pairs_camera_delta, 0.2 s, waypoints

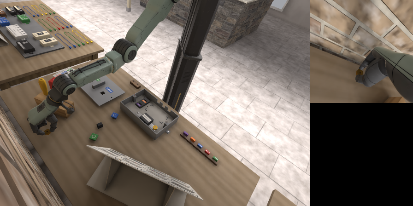R -502 129 827, -17 69 71, -84 27 -47, 9, tips 20 36 148, 21 75 150, 8 54 76, -13 51 68. Base. Camera 835, 17 -69 -71

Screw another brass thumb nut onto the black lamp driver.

position x=+3 y=-12 z=-12 rotation rx=+0.1 ry=+0.0 rz=-0.1 grip=-9 thumb thumb_x=+1 thumb_y=+13 thumb_z=-4 index index_x=+2 index_y=-13 index_z=-4 middle middle_x=+0 middle_y=+0 middle_z=+0 ring ring_x=+0 ring_y=+0 ring_z=+0 | base forward=+0 left=+0 turn_left=+0.0
